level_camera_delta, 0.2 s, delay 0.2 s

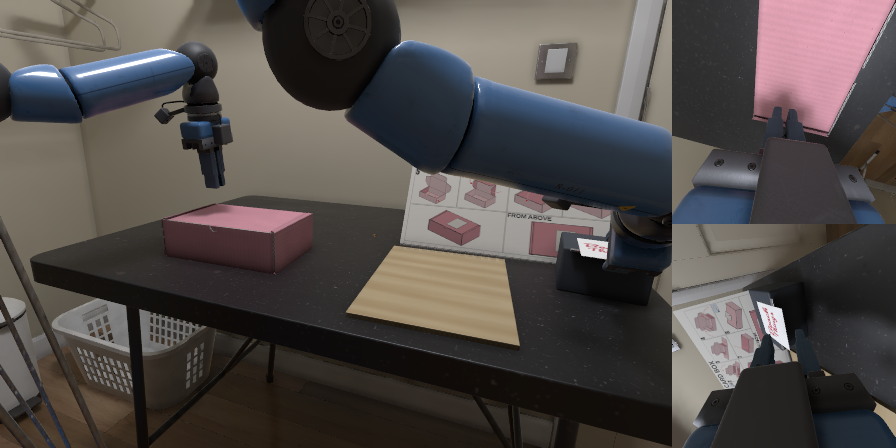R 389 162 486, 41 53 74, -25 85 -47, 32. L -249 117 771, 5 99 13, -35 14 -93, 9. Base. Camera 259, 0 26 97, 100 -1 0

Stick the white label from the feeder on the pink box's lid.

R515509530504501498468 L500500500500500500501 B500500500
